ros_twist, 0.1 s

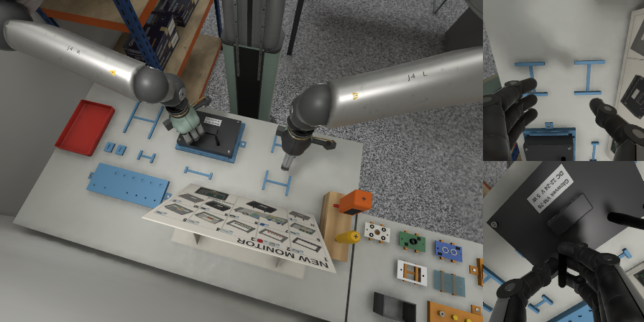R 323 -97 86, -1 1 -100, 58 81 0, 7, tips 0 -14 145, 23 3 145, 0 10 147, -23 2 145. L 330 226 130, -1 0 -100, 99 -11 -1, 69, tips 0 44 145, 23 -43 147, 0 -43 147, -23 -43 147. Base. Camera 621 170 789, -33 -11 -94, -26 96 -2

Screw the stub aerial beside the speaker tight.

right_twist: {linear: {x: -0.002, y: -0.005, z: -0.009}, angular: {x: -0.04, y: -0.06, z: -2.04}}
right_gripper: {position: 0.000}
right_thumb: {thumb_x: 0.000, thumb_y: 0.000, thumb_z: 0.000}
right_index: {index_x: 0.000, index_y: 0.000, index_z: 0.000}
right_middle: {middle_x: 0.000, middle_y: 0.000, middle_z: 0.000}
right_ring: {ring_x: 0.000, ring_y: 0.000, ring_z: 0.000}
left_twist: {linear: {x: 0.000, y: 0.000, z: 0.000}, angular: {x: 0.00, y: 0.00, z: 0.00}}
left_gripper: {position: 0.069}
left_thumb: {thumb_x: 0.000, thumb_y: 0.000, thumb_z: 0.000}
left_index: {index_x: 0.000, index_y: 0.000, index_z: 0.000}
left_middle: {middle_x: 0.000, middle_y: 0.000, middle_z: 0.000}
left_ring: {ring_x: 0.000, ring_y: 0.000, ring_z: 0.000}
cmd_vel: {linear: {x: 0.000, y: 0.000}, angular: {z: 0.00}}
